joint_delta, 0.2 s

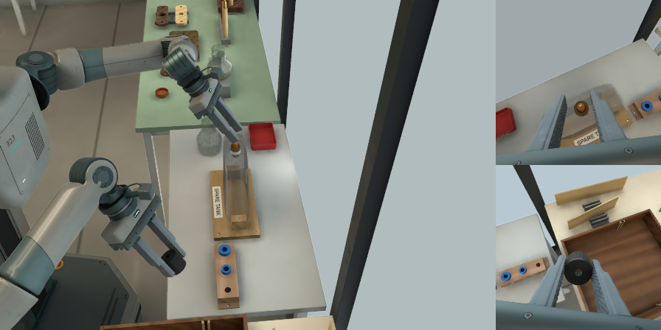R joints 101 58 -74 124 -102 98 -101, 597 -322 364, 53 -8 -85, -27 -96 -8, 40. L joints 80 39 -59 120 -120 102 63, 660 182 305, 58 -5 -81, -9 -100 0, 39. Torso joints 661. Camera 824 -950 1272, -8 72 -69, 99 12 1

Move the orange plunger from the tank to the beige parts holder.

R500500500500500500500488 L493501497502493496501500
